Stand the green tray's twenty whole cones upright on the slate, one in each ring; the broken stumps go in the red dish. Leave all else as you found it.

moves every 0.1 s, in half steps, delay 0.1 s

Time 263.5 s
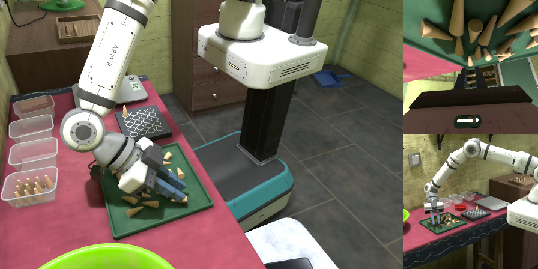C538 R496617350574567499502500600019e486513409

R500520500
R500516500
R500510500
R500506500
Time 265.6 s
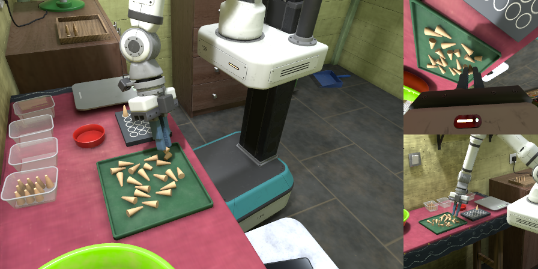C538 R482612383514594468552520583011e495472432

R450506623543486582500
R449510619550490580500
R448512613557498575500
R452514603561504570500
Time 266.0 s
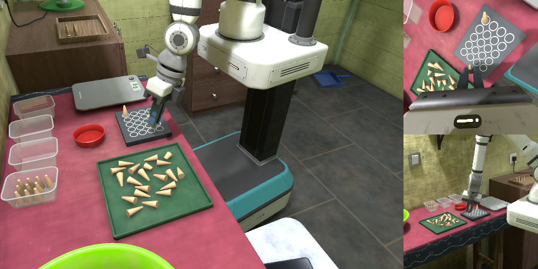C538 R472612407462592493536521591011e504468431

R461516577553506558500
R474516546540504542500
R485512521522502524500
R495508506511502509500
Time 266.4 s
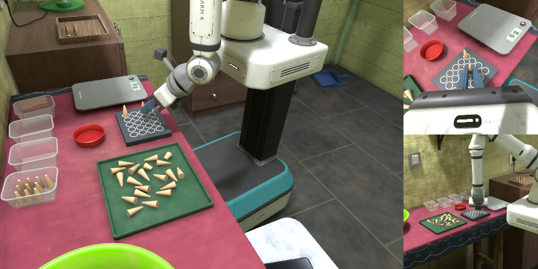C538 R464615423430567523534503594011e507482416

hold
R501502498
hold
R496502502
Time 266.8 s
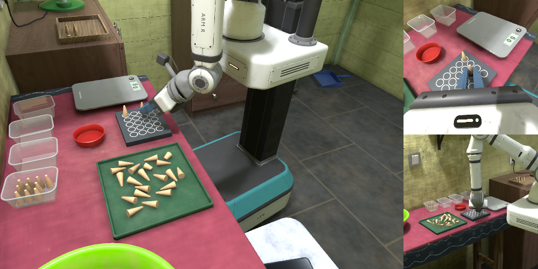C538 R463616424427563527535500594011e508486413

R482506506
R470510511
R468512512
R474512509
